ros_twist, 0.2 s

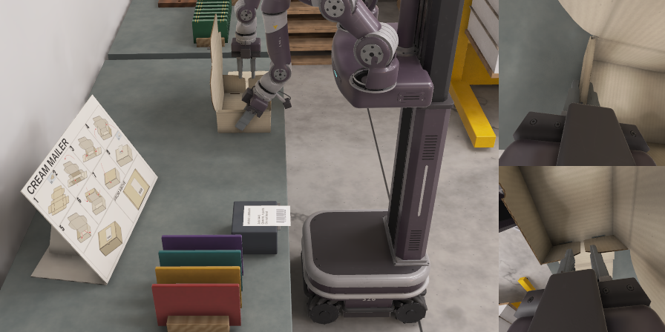R 422 -146 80, 1 0 -100, 100 -4 1, 32. L 439 94 33, 56 0 -83, -3 -100 -1, 14. Base. Camera 358 1808 1103, 3 -81 -58, -100 -1 -3

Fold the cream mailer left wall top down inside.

right_twist: {linear: {x: 0.000, y: 0.000, z: 0.000}, angular: {x: 0.00, y: 0.00, z: 0.00}}
right_gripper: {position: 0.035}
left_twist: {linear: {x: -0.001, y: -0.004, z: -0.005}, angular: {x: 0.00, y: 0.00, z: 0.00}}
left_gripper: {position: 0.000}
cmd_vel: {linear: {x: 0.000, y: 0.000}, angular: {z: 0.00}}
